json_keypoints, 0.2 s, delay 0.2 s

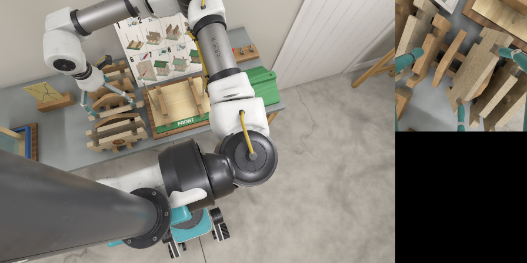R 459 109 112, 14 -1 -99, -99 4 -14, 154, tips 0 -84 200, 72 42 199, -72 41 199. Base. Camera -38 -97 792, 35 -9 -93, -32 -95 -3
{"arm": {"points": [442.7, 110.6, 230.6, 545.3, 106.1, 123.8, 373.1, 112.2, 99.8], "thumb": [0.0, -83.6, 199.8], "index": [72.2, 41.8, 199.4], "middle": [-72.0, 41.4, 199.3]}, "base": [0.0, 0.0, 0.000]}

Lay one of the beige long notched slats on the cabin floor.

{"arm": {"points": [441.9, 109.9, 208.2, 544.7, 105.4, 101.5, 372.4, 111.4, 77.2], "thumb": [0.0, -84.0, 199.0], "index": [72.7, 41.4, 199.1], "middle": [-72.4, 41.5, 199.2]}, "base": [0.0, 0.2, 0.000]}
